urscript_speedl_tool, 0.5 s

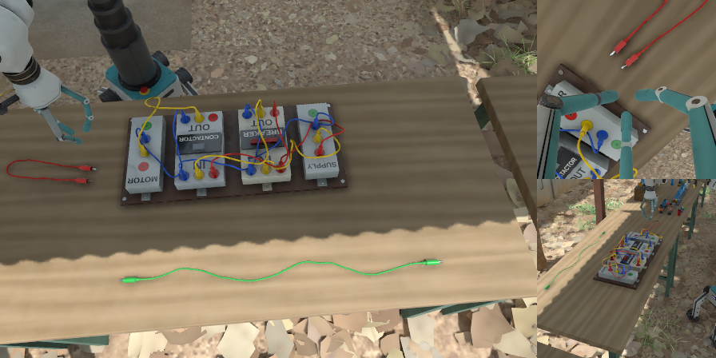R -470 734 486, 1 100 -1, -23 1 97, 26, tips 0 -19 200, 17 10 200, -17 10 200. Base. Camera 876, -2 90 44, 100 2 0

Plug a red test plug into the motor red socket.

speedl(in_tool([0.082, -0.020, 0.131, -0.01, 0.01, 0.30]), a=5)
rq_move(217)
set_thumb([0.000, 0.000, 0.000])
set_index([0.000, 0.000, 0.000])
set_middle([0.000, 0.000, 0.000])
set_base([0.000, 0.000, 0.000])
